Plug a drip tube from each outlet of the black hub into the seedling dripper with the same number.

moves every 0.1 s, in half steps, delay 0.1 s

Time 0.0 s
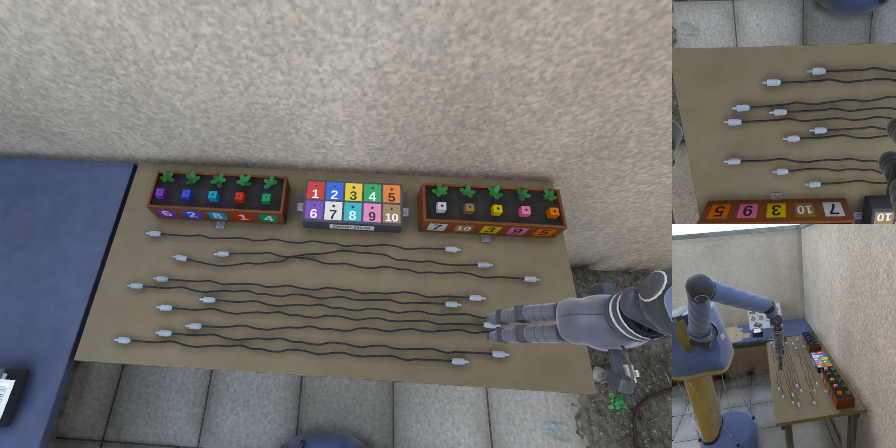C565 R594654272500600500401500513152t500408677i515590678m485590678e649521188

R498498498
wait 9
R498496498
R498490498e502492500
R496480498e502484502
R496472498e502476502
R498466498e502468500
R498458498e502462500
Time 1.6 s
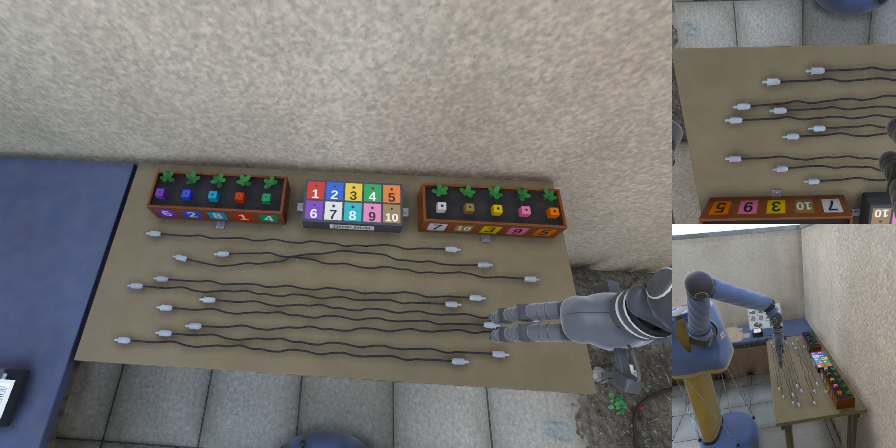C565 R594650272500600500401500513152t500408677i515590678m485590678e649517188

R498450498e500458498
R498446498e500456494
R498450498e500458496
R496456498e502462500
R498458498e502462500
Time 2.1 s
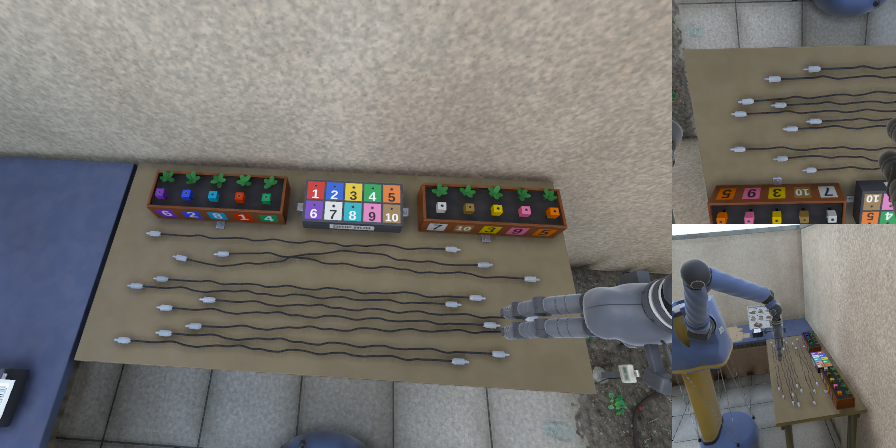C565 R594637272500600500401500513152t500408677i515590678m485590678e649505187

R498458498e502462500
R498458498e502462502
R496458498e502460502
R496456498e502460500
R498458498e502462500
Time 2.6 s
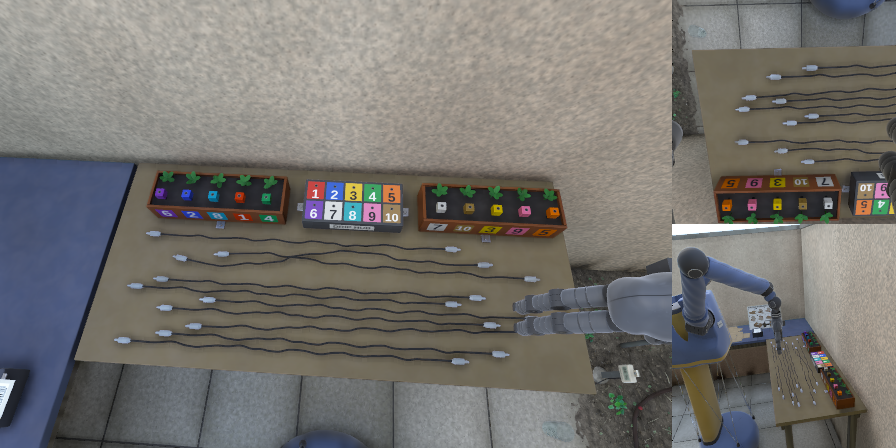C565 R594626272500600500401500513152t500408677i515590678m485590678e649494187

R498460498e502462500
R498458498e502462500
R498456498e502462500
R496458498e502462502
R496458498e502460502
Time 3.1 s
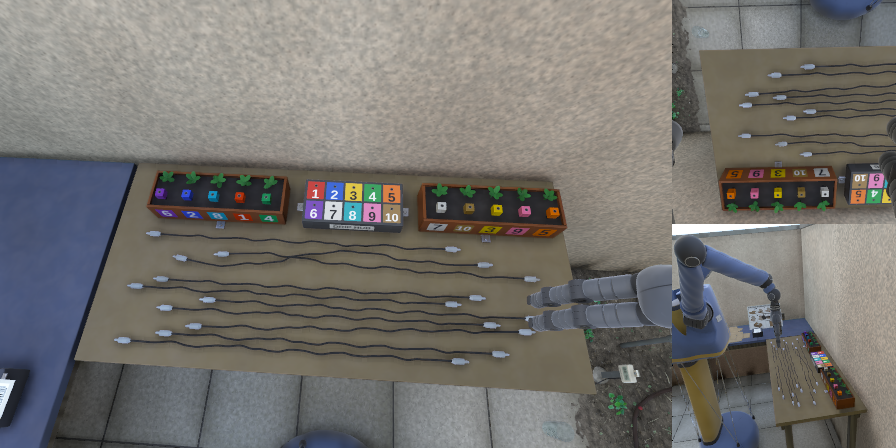C565 R595614272500600500401500513152t500408677i515590678m485590678e649483187

R498456498e502458500
R498456498e502458500
R496456498e502460500
R496456498e502462500
R498458498e502462500
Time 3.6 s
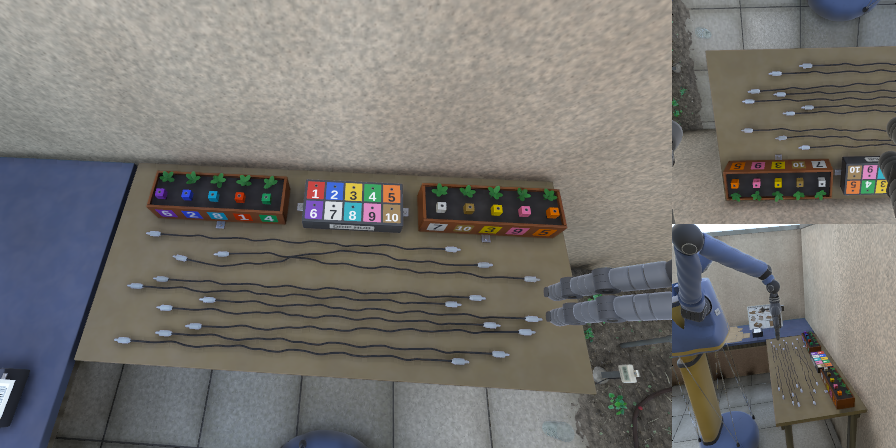C565 R594603272500600500401500513152t500408677i515590678m485590678e649471187

R498458498e502462500
R498458496e502462500
R496458496e502462500
R496458498e502462500
R496460498e502462502
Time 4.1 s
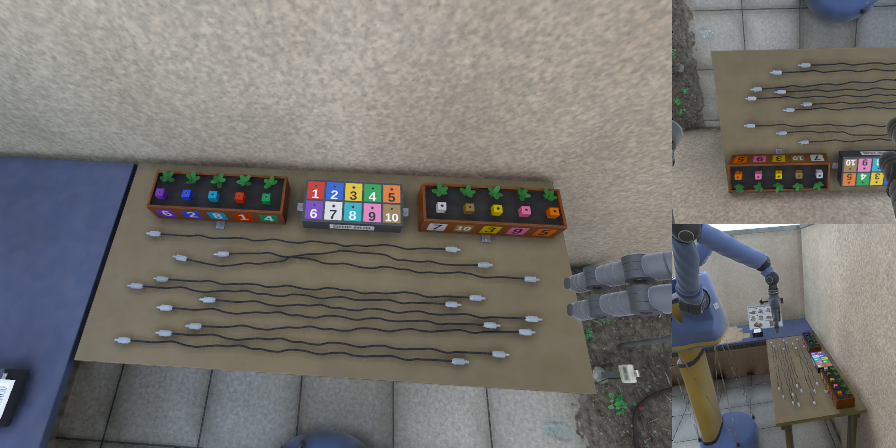C565 R595592272500600500401500513152t500408677i515590678m485590678e649460187

R498462498e502462502
R498468498e504466504
R498474498e504474506
R496484496e504486502
R496492496
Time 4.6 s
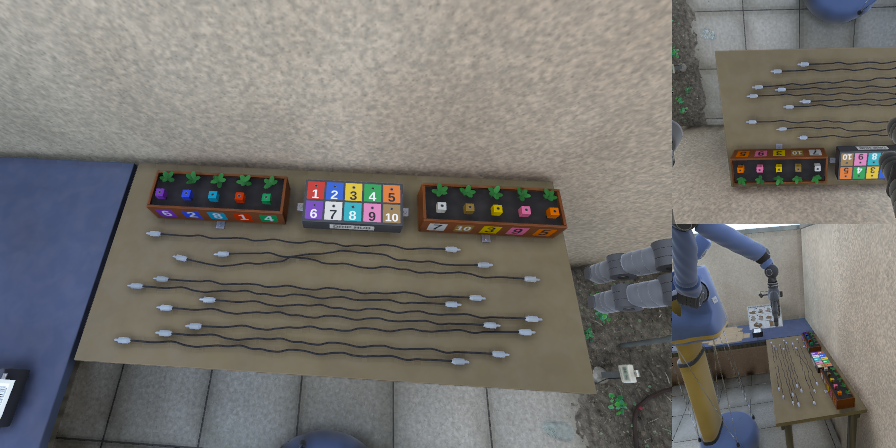C565 R595583272500600500401500513152t500408677i515590678m485590678e649450188

hold
hold
hold
B500501500
B500507502
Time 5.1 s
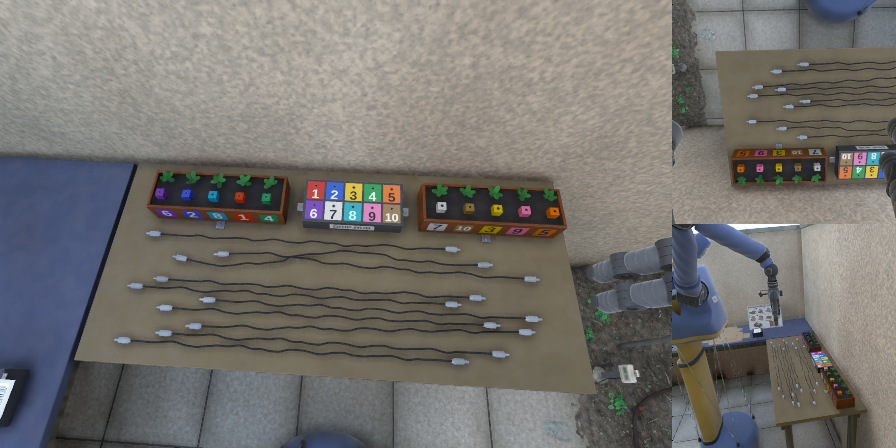C565 R594582272500600500401500513152t500408677i515590678m485590678e649449188

B500519506
B501532510
B501544514
B501553516
B501559518
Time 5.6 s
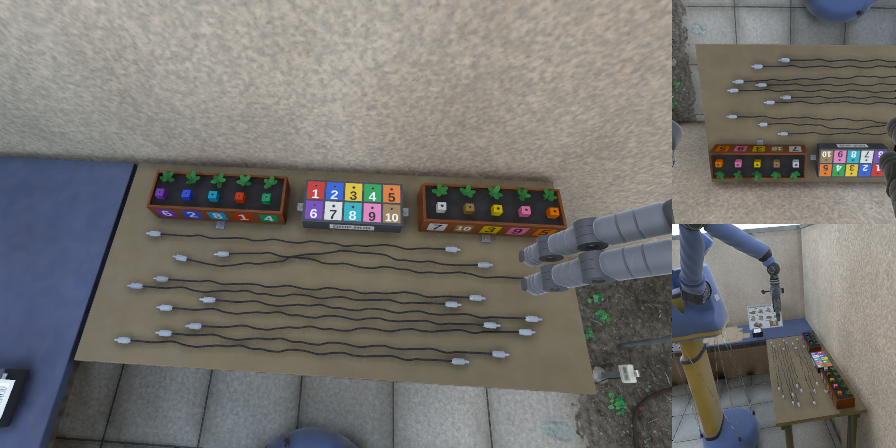C565 R574582278500600500400500509152t500408677i515590678m485590678e634449195

B500560519
B500559518
B501554517
B501547515
B500537512
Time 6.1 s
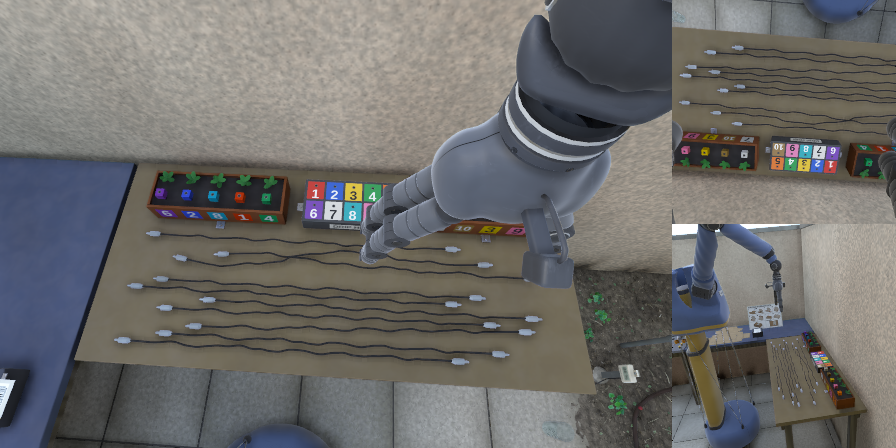C565 R533582287500600500400500503152t500408677i515590678m485590678e599449208

B500525508
B501511503
hold
hold
hold
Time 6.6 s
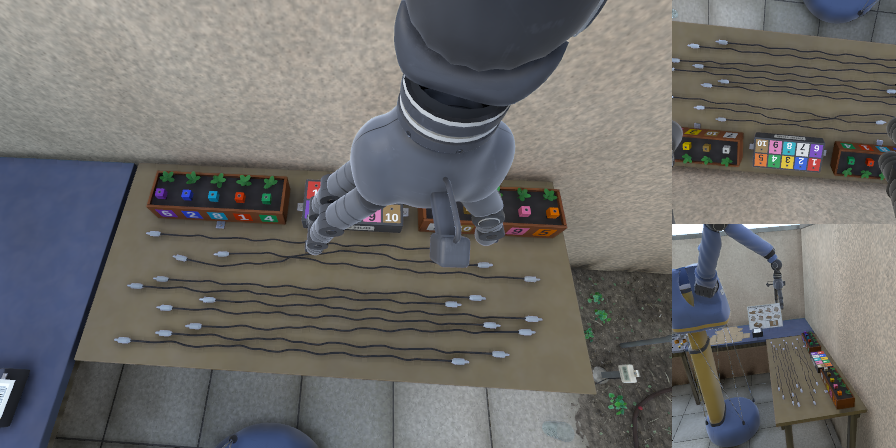C565 R522582289500600500400500501152t500408677i515590678m485590678e586449212

hold
R492496495 E499500
E483502
E455505
E424509
